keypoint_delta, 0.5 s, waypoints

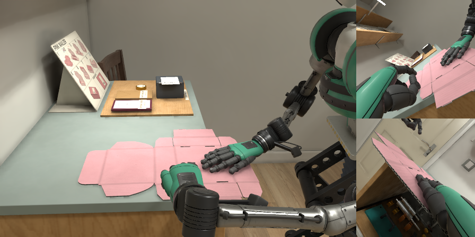R 153 549 906, -45 88 -15, -75 -47 -46, 28, tips 55 105 74, 26 143 98, 4 153 102, -18 144 98, -40 123 86. L 19 425 634, -9 82 56, 12 57 -81, 0, tips 32 -78 94, 29 -109 121, 5 -40 64, -10 -38 59, -22 -37 55. Base. Camera 1347, 0 36 93, 100 -1 0

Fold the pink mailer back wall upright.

R512530500434469499446442495t502499501i502501497m500500500r500500500l499499501 L498515498489481528489477524t500501500i500500501m500500500r500501500l500500500 B500500500
